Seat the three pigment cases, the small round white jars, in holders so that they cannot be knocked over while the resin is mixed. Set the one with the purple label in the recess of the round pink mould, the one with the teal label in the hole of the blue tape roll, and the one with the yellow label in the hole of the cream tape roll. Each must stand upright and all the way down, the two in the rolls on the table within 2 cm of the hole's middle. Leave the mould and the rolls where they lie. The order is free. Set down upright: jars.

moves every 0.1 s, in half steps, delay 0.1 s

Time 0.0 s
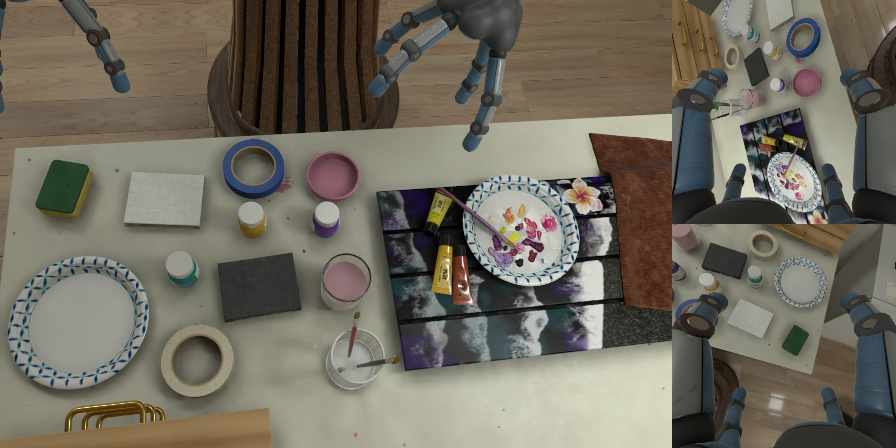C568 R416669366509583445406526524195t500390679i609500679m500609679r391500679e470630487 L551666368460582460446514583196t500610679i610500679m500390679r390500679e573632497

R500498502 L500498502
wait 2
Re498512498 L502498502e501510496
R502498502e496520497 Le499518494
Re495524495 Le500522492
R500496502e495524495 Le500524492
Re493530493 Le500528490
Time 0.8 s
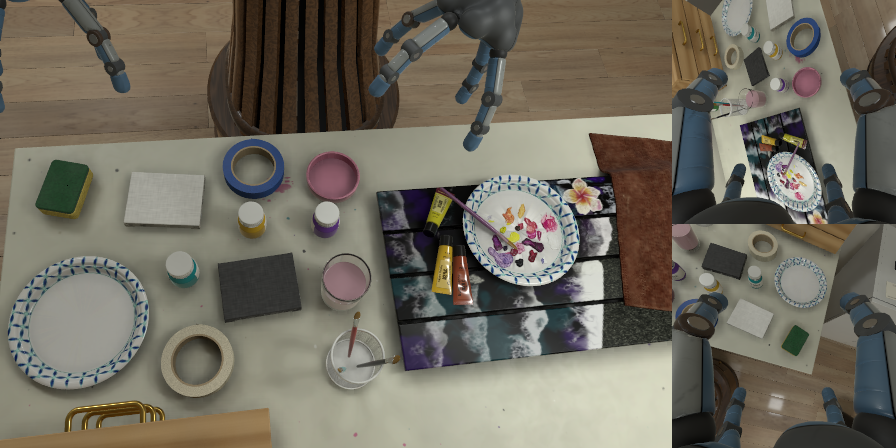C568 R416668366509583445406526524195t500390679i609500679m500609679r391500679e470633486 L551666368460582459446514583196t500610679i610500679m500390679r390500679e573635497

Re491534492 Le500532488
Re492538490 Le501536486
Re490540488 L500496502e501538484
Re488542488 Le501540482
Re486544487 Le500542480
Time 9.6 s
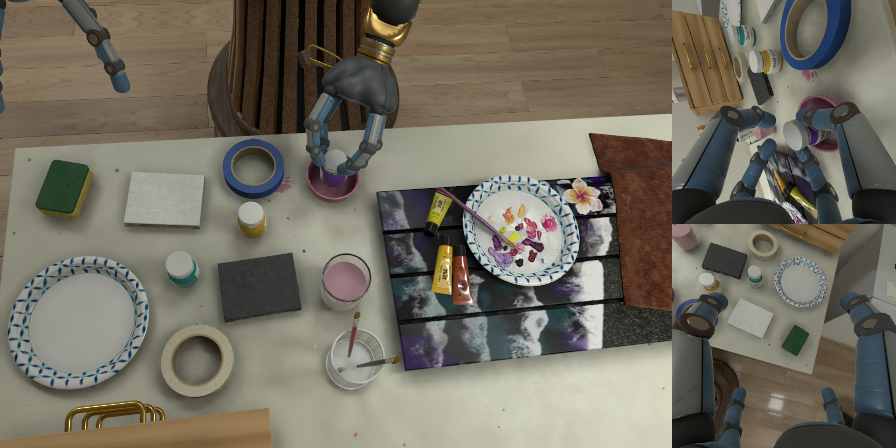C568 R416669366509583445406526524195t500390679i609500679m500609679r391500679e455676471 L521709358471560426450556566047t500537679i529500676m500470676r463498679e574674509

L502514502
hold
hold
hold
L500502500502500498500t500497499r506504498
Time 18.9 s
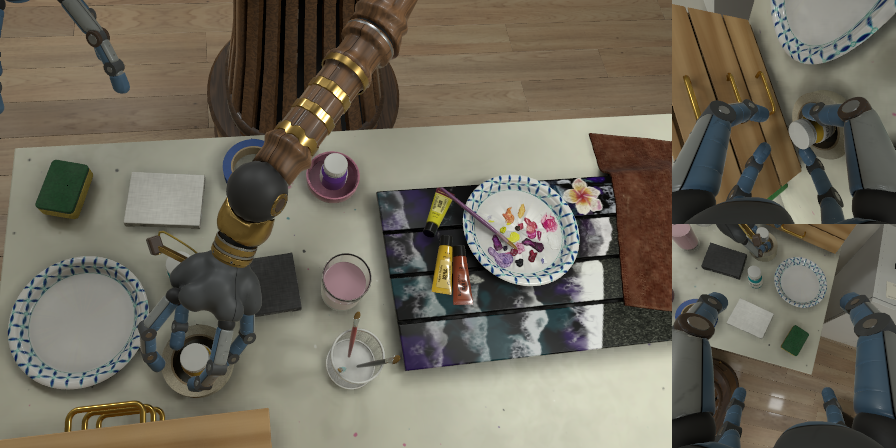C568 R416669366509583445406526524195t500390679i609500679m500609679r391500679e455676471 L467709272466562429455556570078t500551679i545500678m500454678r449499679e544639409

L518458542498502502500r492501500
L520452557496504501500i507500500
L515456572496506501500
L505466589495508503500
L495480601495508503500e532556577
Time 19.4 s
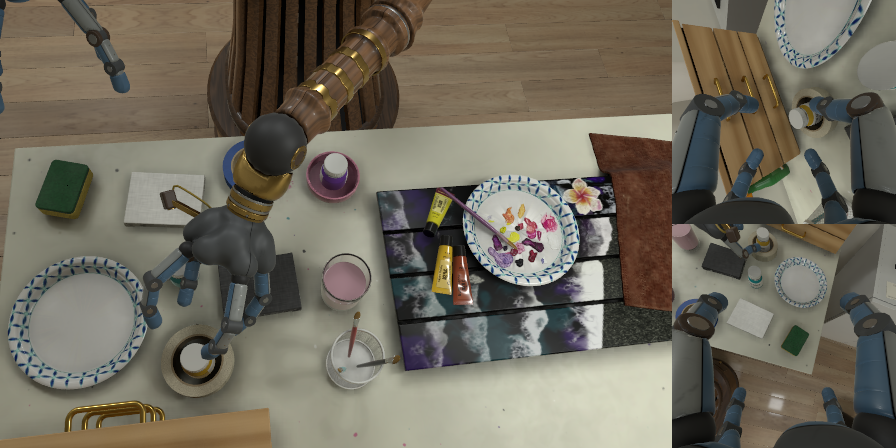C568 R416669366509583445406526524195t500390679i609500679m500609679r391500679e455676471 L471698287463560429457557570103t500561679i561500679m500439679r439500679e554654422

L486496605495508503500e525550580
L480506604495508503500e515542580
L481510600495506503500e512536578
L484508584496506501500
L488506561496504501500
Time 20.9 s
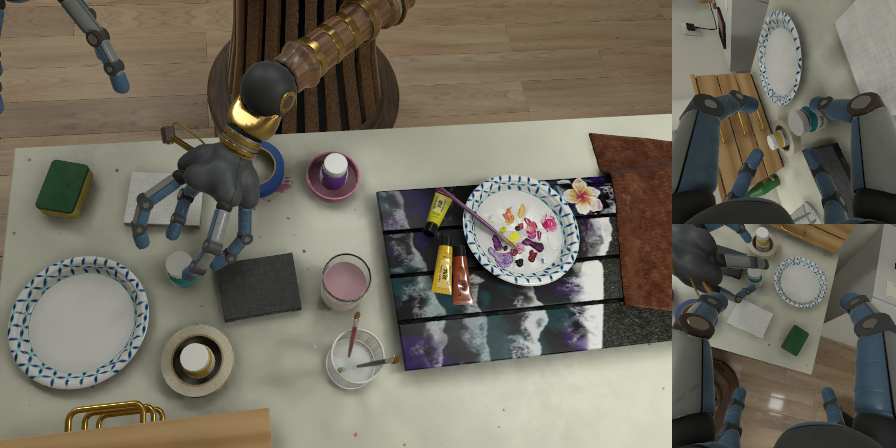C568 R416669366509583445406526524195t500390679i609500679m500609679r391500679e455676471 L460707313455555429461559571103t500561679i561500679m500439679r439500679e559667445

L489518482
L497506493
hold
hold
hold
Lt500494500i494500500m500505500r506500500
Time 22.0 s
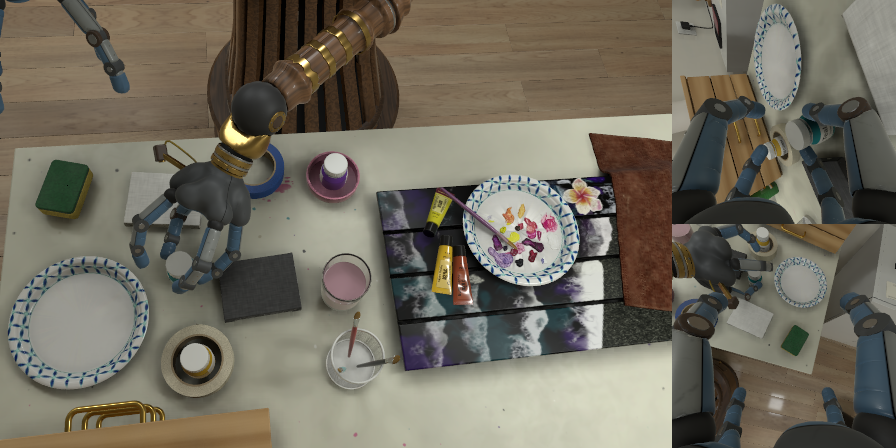C568 R416669366509583445406526524195t500390679i609500679m500609679r391500679e455676471 L458711309455555430461559571075t500546679i548500679m500452679r452500679e556664439

Lt500488500i488500500m500512500r513500500
Lt500499499i498500499m500502499r502500499
Lt500497498i496500498m500504498r505501497
Lt500496497i496500497m500504497r507501496
L501488504i495500498m500505498r508501497
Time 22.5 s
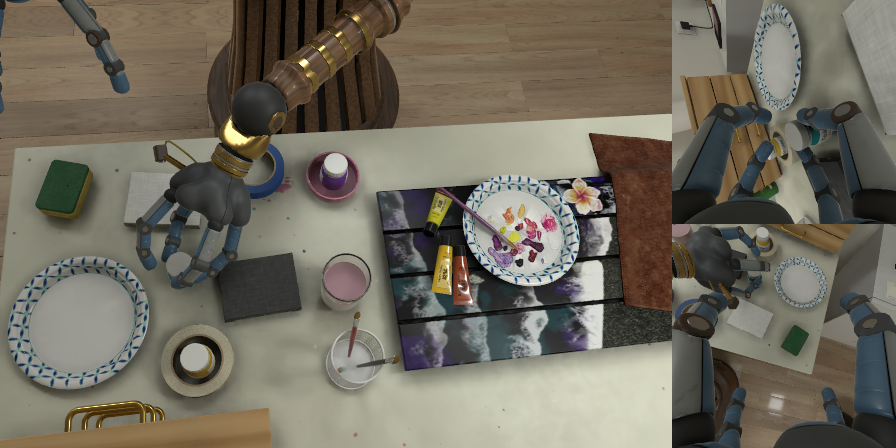C568 R416669366509583445406526524195t500390679i609500679m500609679r391500679e455676471 L458712309455555430461559571056t500538678i537500678m500463678r461499678e556664439

L504470511
L514452525r506503498
L524436545500502500500
L532440565
L541460583502502498500
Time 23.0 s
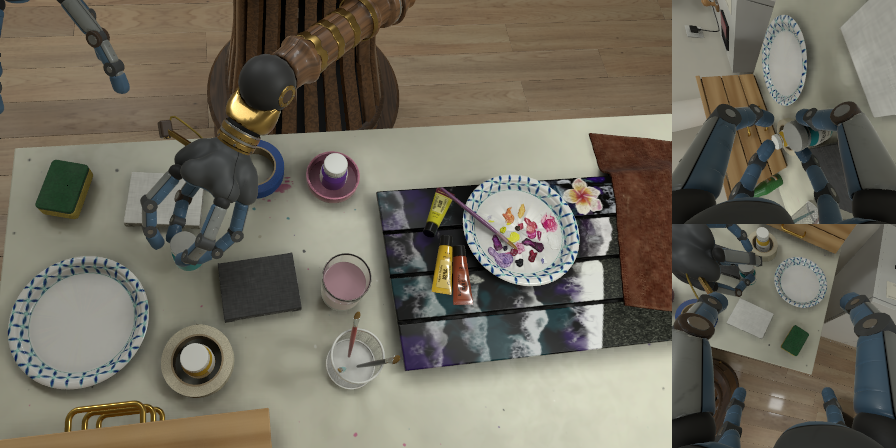C568 R416669366510583445406526524195t500390679i609500679m500609679r391500679e455676471 L461700316455555430462559571050t500537678i533500676m500467676r462498678e559667445

L545480594502502498500
L549492597
L549498597500502500500
L549500597502502498500
L547508596502502498500
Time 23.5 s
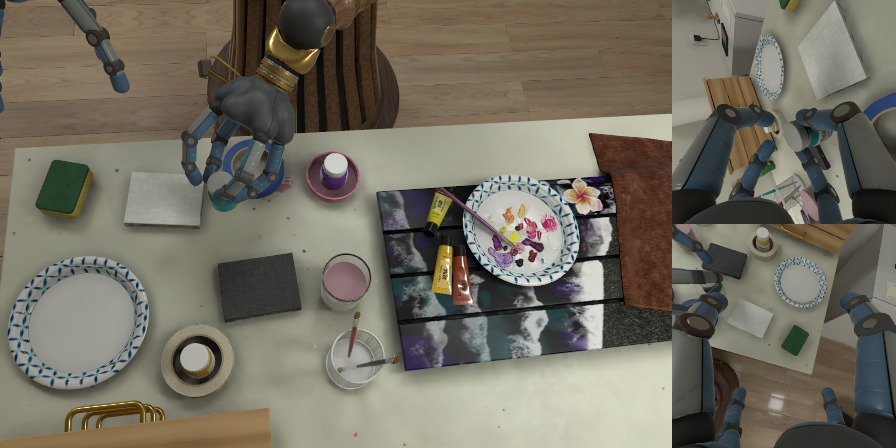C568 R416669366510583445406526524195t500390679i609500679m500609679r391500679e455676471 L474697341454557432464558573050t500537678i533500676m500467676r462498678e565675471

L544518590r505504498
L535524574500502500500
L523526549
L513522527
hold
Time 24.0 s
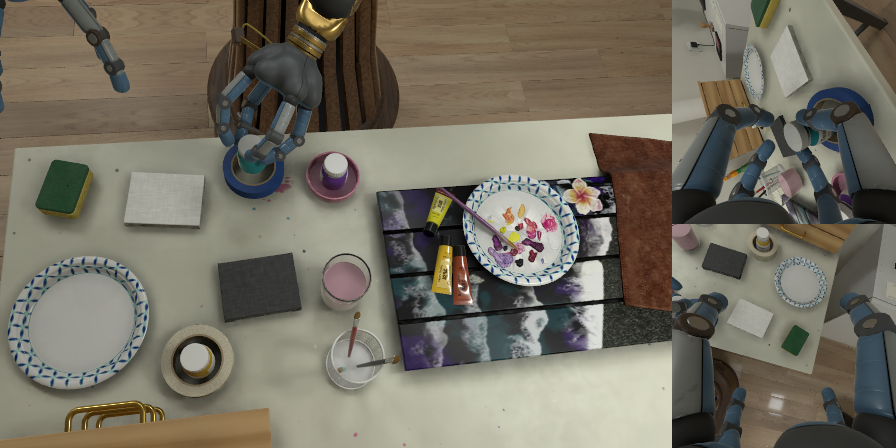C568 R416669366509583445406526524195t500390679i609500679m500609679r391500679e455676471 L483702360453558433465558574050t500537678i533500676m500467676r462498678e568676496

hold
hold
L502498502
L502506502
L500522502
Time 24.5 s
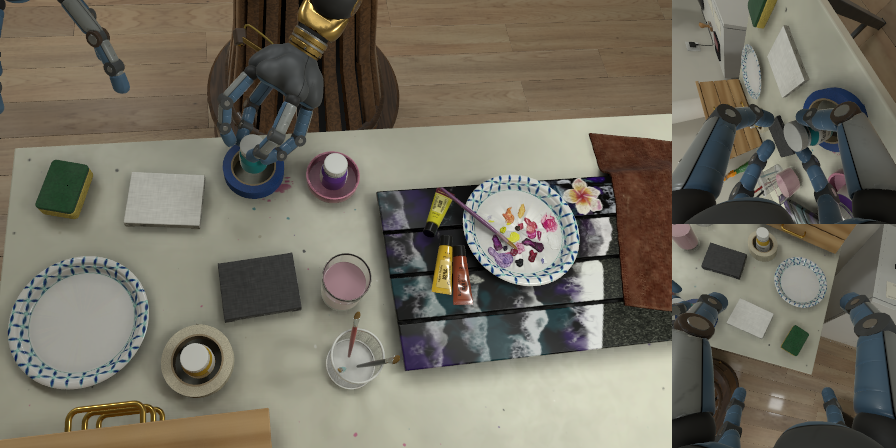C568 R416669366509583445406526524195t500390679i609500679m500609679r391500679e455676471 L484703361453558433465558574050t500537678i533500676m500467676r462498678e568675497

L500534502
L502536502
L502528502
L502518502t500496499r506505498
L502510502
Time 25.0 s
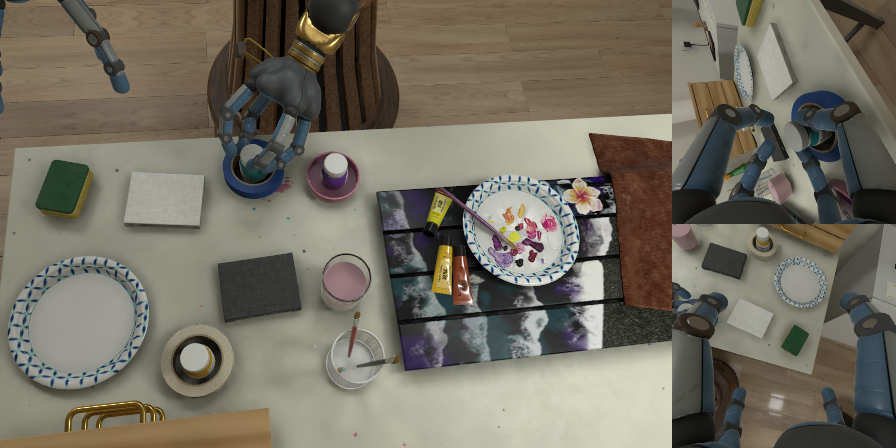C568 R416669366509583445406526524195t500390679i609500679m500609679r391500679e455676471 L483711360453558433465558574050t500537678i533500676m500467676r462498678e568675498

hold
hold
L502500502502500498500t500498499r504503499
L500500500505500497500t500499500r501501500
L500498500507500495500t500501500i501500500m500499500r499500500
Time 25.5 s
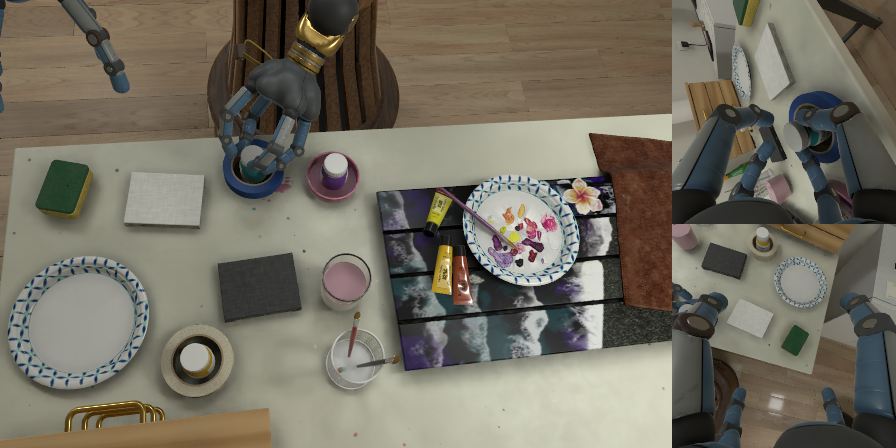C568 R416669366509583445406526524195t500390679i609500679m500609679r391500679e455676471 L483712361454559434466557575050t500536678i533500676m500467676r462498678e568675498

L500496500505500495500t500502500i502500500m500498500r499501500
L500494500t500503500i503500500m500497500r498501500
L500490500502500500500t500503500i503500500m500497500r498501500
L500482500t500506500i507500501m500493501r494501500
L500476502t500511500i514500502m500486502r488501500
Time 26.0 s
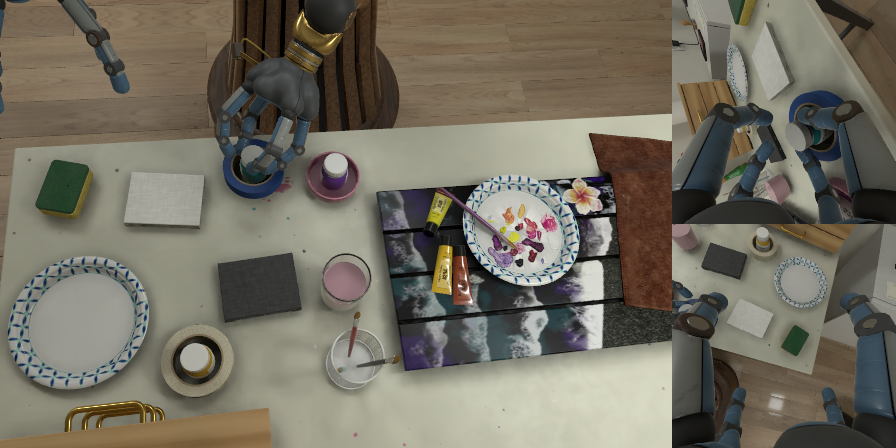C568 R416669366509583445406526524195t500390679i609500679m500609679r391500679e455676471 L483711360455562436467555577057t500540678i536500676m500464676r459498678e568676495

L506474509t500516500i519500502m500481502r483501500
L513470519t500517501i520500502m500480502r483501501
L524456535i515500501m500486501
L532444547r495501500
L539438554
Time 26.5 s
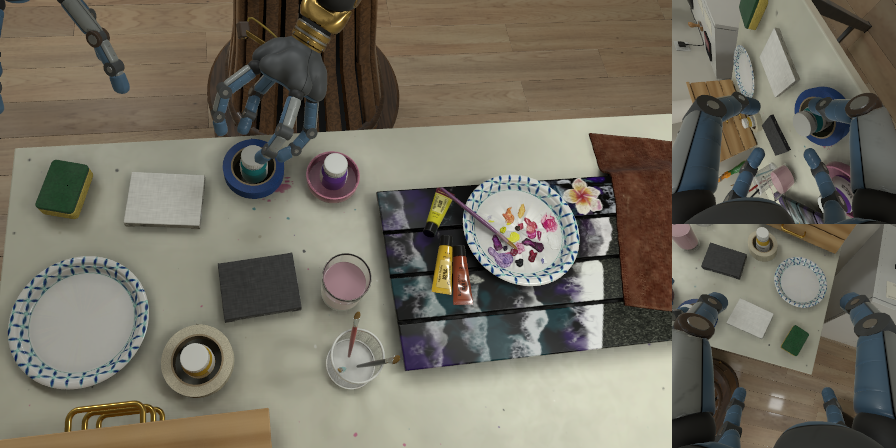C568 R416669366509583445406526524195t500390679i609500679m500609679r391500679e455676471 L487702365455562436467555577100t500561679i559500679m500441679r439499679e568675499

L542438559m500498500
L542442559
L539450554
L529462540
L517476528
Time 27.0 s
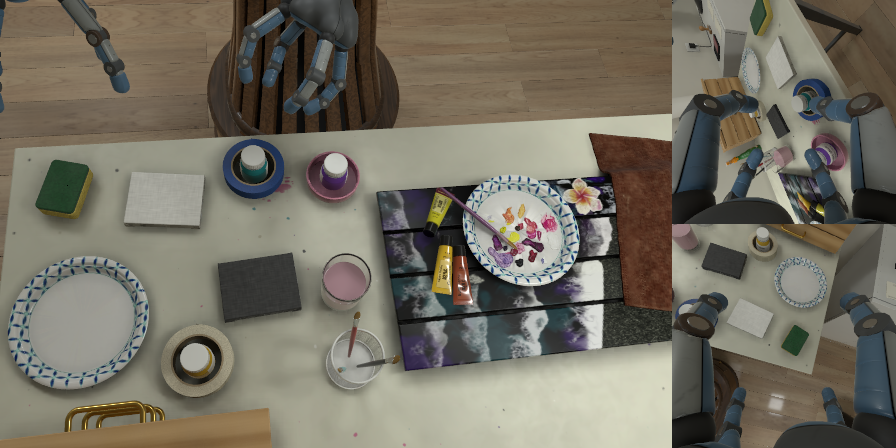C568 R416669366509583445406526524195t500390679i609500679m500609679r391500679e455676471 L497687380455562436467555577103t500561679i561500679m500439679r439500679e570672515

L510488514
hold
L502500502
hold
hold
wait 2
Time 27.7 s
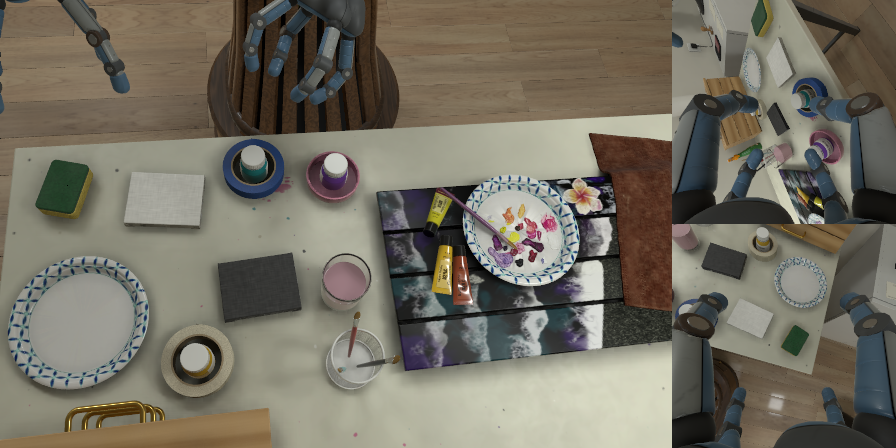C568 R416669366509583445406526524195t500390679i609500679m500609679r391500679e455676471 L499684383455562436467555577103t500561679i561500679m500439679r439500679e570671519

hold
hold
hold
hold
L501498504
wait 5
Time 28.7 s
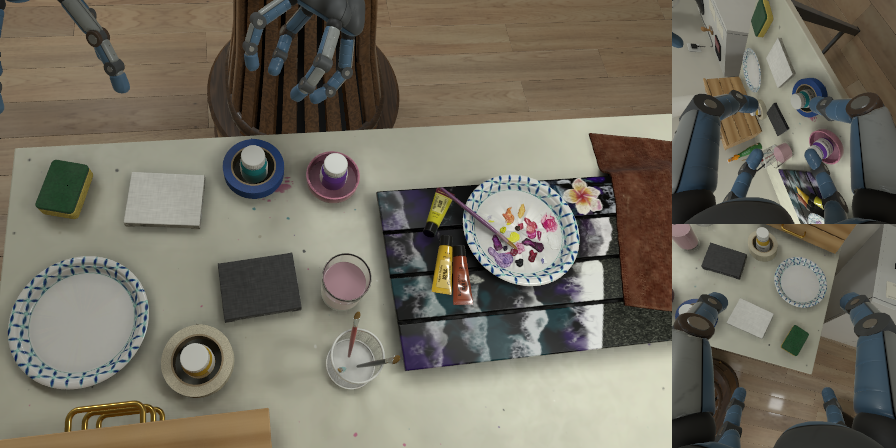C568 R416669366509583445406526524195t500390679i609500679m500609679r391500679e455676471 L499684383455562436467555577103t500561679i561500679m500439679r439500679e570671519

hold
hold
hold
hold
hold
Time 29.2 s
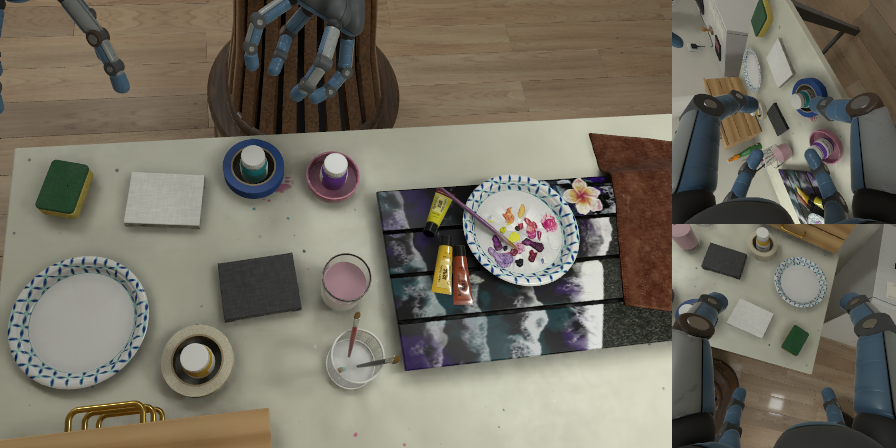C568 R416669366509583445406526524195t500390679i609500679m500609679r391500679e455676471 L499684383455562436467555577103t500561679i561500679m500439679r439500679e570671519

done
